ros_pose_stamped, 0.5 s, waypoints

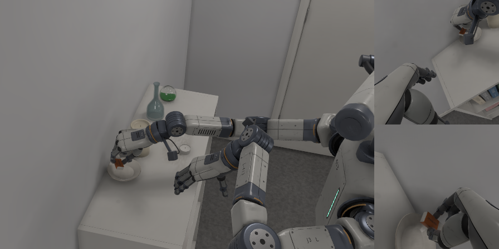R 699 -133 67, 42 -6 -91, 81 47 34, 9, tips 15 30 124, 15 63 125, 7 44 63, -10 43 56, -22 41 51. L 420 39 193, 0 0 -100, -100 0 0, 96, tips 15 12 123, 21 -106 124, 4 -106 125, -13 -107 122, -28 -104 102. Camera 381 816 987, 10 -79 -61, -98 -19 8
right_pose: {position: {x: 0.6986, y: -0.1332, z: 0.0670}, orientation: {x: 0.508, y: 0.834, z: 0.085, w: 0.198}}
right_gripper: {position: 0.0086}
right_thumb: {thumb_x: 0.0149, thumb_y: 0.0303, thumb_z: 0.1239}
right_index: {index_x: 0.0152, index_y: 0.0632, index_z: 0.1249}
right_middle: {middle_x: 0.0065, middle_y: 0.0445, middle_z: 0.0633}
right_ring: {ring_x: -0.0099, ring_y: 0.0426, ring_z: 0.0565}
right_little: {little_x: -0.0217, little_y: 0.0412, little_z: 0.0513}
left_pose: {position: {x: 0.4197, y: 0.0395, z: 0.1933}, orientation: {x: 0.707, y: -0.707, z: 0.000, w: 0.000}}
left_gripper: {position: 0.0960}
left_thumb: {thumb_x: 0.0150, thumb_y: 0.0120, thumb_z: 0.1231}
left_index: {index_x: 0.0211, index_y: -0.1056, index_z: 0.1242}
left_middle: {middle_x: 0.0040, middle_y: -0.1062, middle_z: 0.1253}
left_ring: {ring_x: -0.0126, ring_y: -0.1069, ring_z: 0.1215}
left_little: {little_x: -0.0282, little_y: -0.1044, little_z: 0.1022}

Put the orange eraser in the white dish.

right_pose: {position: {x: 0.6966, y: -0.1344, z: 0.0468}, orientation: {x: 0.511, y: 0.832, z: 0.084, w: 0.199}}
right_gripper: {position: 0.0000}
right_thumb: {thumb_x: 0.0150, thumb_y: 0.0366, thumb_z: 0.1228}
right_index: {index_x: 0.0166, index_y: 0.0566, index_z: 0.1234}
right_middle: {middle_x: 0.0065, middle_y: 0.0445, middle_z: 0.0628}
right_ring: {ring_x: -0.0101, ring_y: 0.0426, ring_z: 0.0566}
right_little: {little_x: -0.0213, little_y: 0.0410, little_z: 0.0514}
left_pose: {position: {x: 0.4195, y: 0.0394, z: 0.1935}, orientation: {x: 0.707, y: -0.707, z: 0.000, w: 0.000}}
